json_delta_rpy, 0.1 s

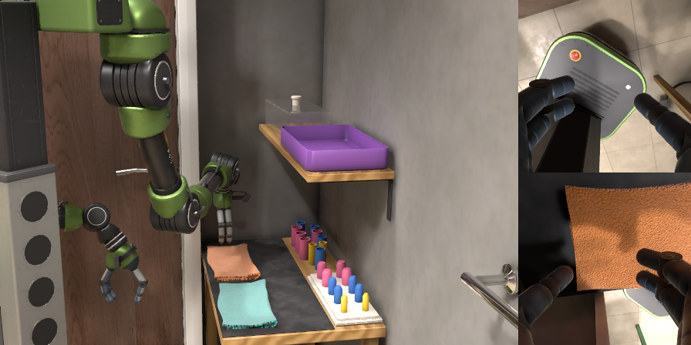R 599 -7 802, -5 -8 -100, -68 -73 9, 59, tips 0 -39 145, 12 37 146, -12 37 146. L 258 61 703, 0 0 -100, 45 -89 0, 56, tips 0 37 145, 12 -36 147, -12 -36 146. Base. Camera -868 -1265 1480, 77 59 -24, 61 -79 0

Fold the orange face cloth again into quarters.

{"right": {"position": {"x": 2.2, "y": 1.3, "z": -2.7}}}
